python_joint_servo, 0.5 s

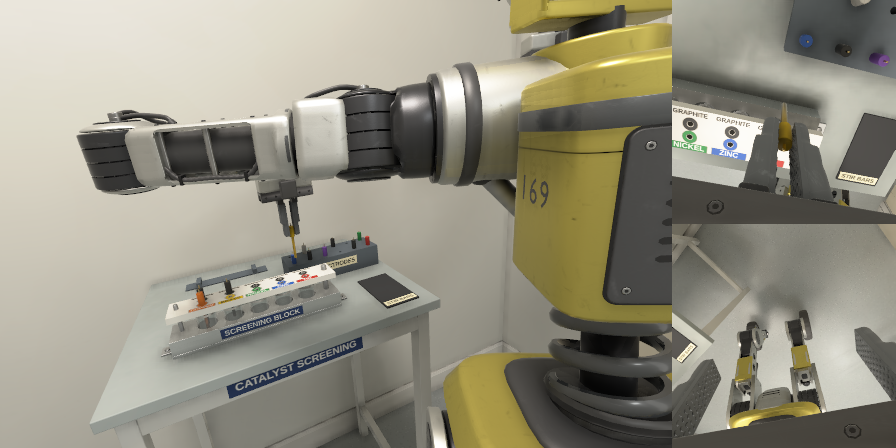R joints 136 33 -105 97 -51 97 -119, 384 -126 369, 0 0 -100, 0 -100 0, 110. L joints 80 100 -75 123 -86 93 56, 292 421 164, 0 0 -100, 53 -85 0, 11. Torso joints 439. Base. Camera -318 195 346, 94 19 -27, 17 -98 -11
right.servo_j([2.378, 0.574, -1.829, 1.686, -0.886, 1.702, -2.072])
right.gripper.move(0.110)
left.servo_j([1.397, 1.741, -1.308, 2.148, -1.496, 1.628, 0.976])
left.gripper.move(0.011)
torso.move(0.439)
base.move(0.000, 0.000, 0.000)

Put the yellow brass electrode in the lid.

left.servo_j([1.468, 2.151, -1.351, 2.205, -1.444, 1.646, 0.627])
left.gripper.move(0.008)
